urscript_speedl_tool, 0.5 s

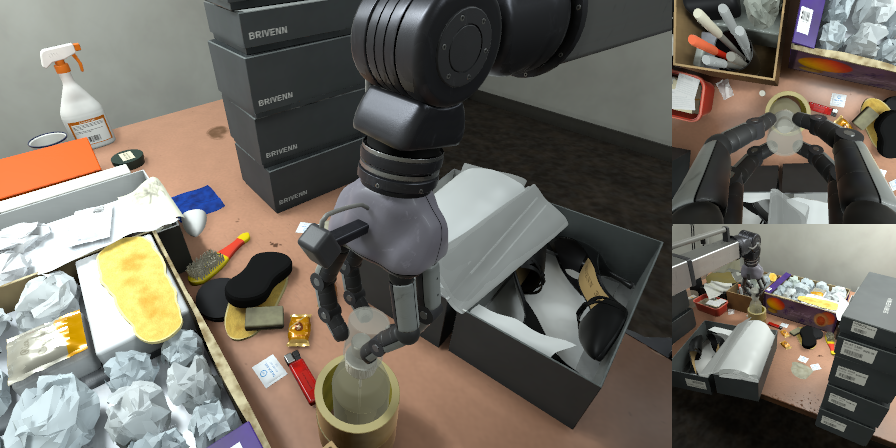R 18 305 233, -14 98 -15, -74 0 67, 17, tips 19 -16 146, 18 17 146, -18 18 146, -18 -16 146. Camera 494, -3 61 79, 100 4 0

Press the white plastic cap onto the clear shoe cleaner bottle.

speedl(in_tool([0.006, 0.001, 0.000, 0.01, 0.02, 0.00]), a=5)
rq_move(252)
set_thumb([0.000, 0.000, 0.000])
set_index([0.000, 0.000, 0.000])
set_middle([0.000, 0.000, 0.000])
set_ring([0.000, 0.000, 0.000])
